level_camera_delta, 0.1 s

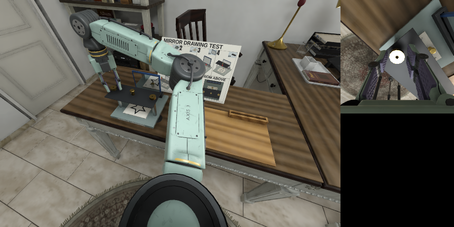R -269 365 489, 0 100 0, 85 0 52, 39. Base. Camera 519, 0 75 66, 100 0 0

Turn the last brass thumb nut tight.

R501501501500477500461 B500500500
